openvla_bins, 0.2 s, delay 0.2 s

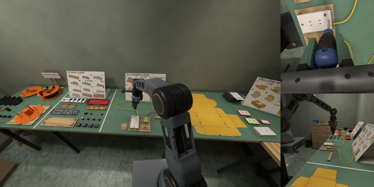R -43 78 732, -17 74 65, 2 -65 76, 31. Base. Camera 745, 0 -76 -65

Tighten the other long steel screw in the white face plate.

129 128 128 128 61 69 59 128 128 128
